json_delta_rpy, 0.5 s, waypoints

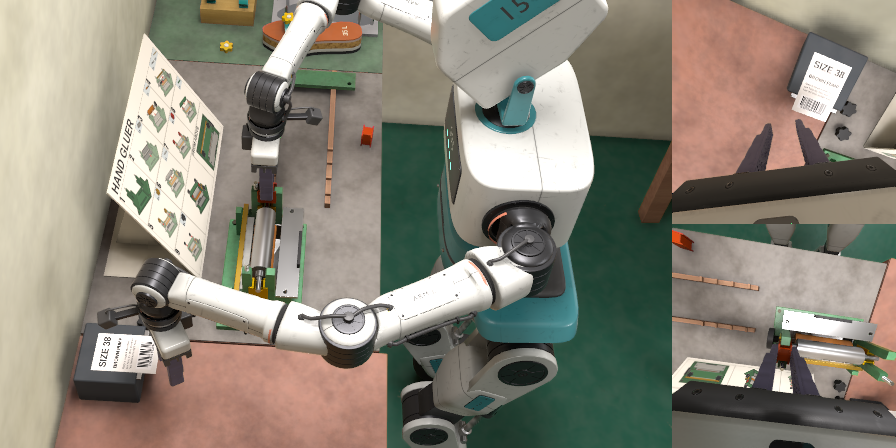R 469 -69 163, 0 0 -100, 3 100 0, 22. L 618 301 116, 0 -1 -100, 46 -89 0, 43. Base. Camera 407 1136 1616, -4 -61 -79, -100 -1 5

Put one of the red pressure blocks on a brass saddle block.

{"right": {"position": {"x": 0.1, "y": -0.2, "z": -9.8}, "rotation": {"roll": 0.1, "pitch": -0.1, "yaw": -0.2}, "grip": 0.26}, "left": {"position": {"x": -0.3, "y": 0.1, "z": 0.2}, "rotation": {"roll": 0.4, "pitch": 0.0, "yaw": -0.3}}, "base": {"forward": 0.0, "left": 0.1, "turn_left": 0.0}}
